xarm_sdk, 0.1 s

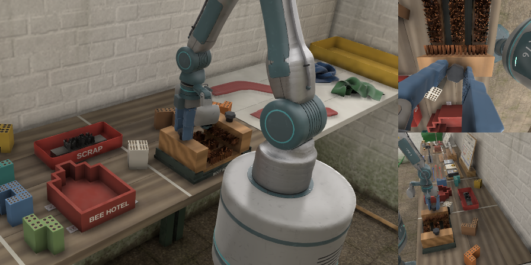R 370 33 131, -1 -1 -100, -97 24 1, 36. Base. Camera -559 900 843, 62 -62 -48, -66 -75 11
arm.set_servo_cartesian([370.3, 32.6, 131.2, 179.4, -0.6, -104.0])
arm.set_gripper_position(336)
base.move(0.0, 0.0, 0.0)

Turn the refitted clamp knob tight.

arm.set_servo_cartesian([376.2, 40.9, 131.2, 179.7, 0.0, -134.5])
arm.set_gripper_position(234)
